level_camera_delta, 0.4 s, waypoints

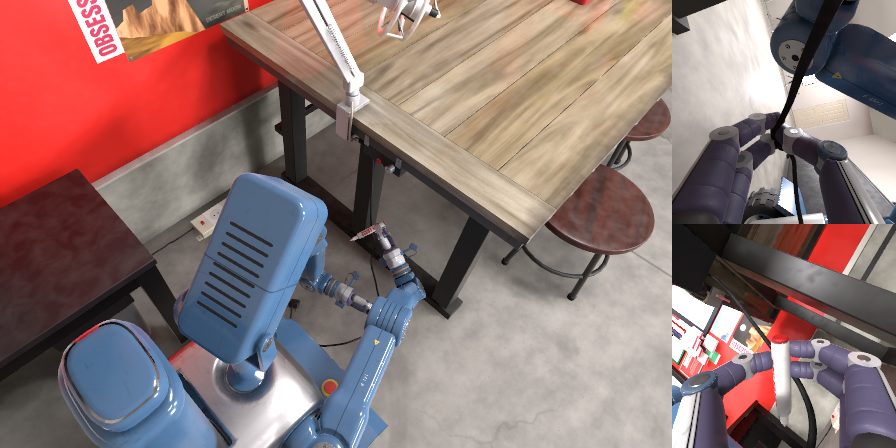R 165 1118 806, -45 -40 79, 21 82 54, 11, tips 0 -17 130, 12 11 130, -12 11 130. L 173 1260 572, 88 4 -47, -11 -95 -29, 0, tips 0 -6 140, 12 -7 143, -12 2 144. Camera 1491, 3 81 58, 100 -3 0

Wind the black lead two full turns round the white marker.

R500500503500501499489t500523483i500482490m500483490 L500496500498500501500t500475480i500521488m500526483
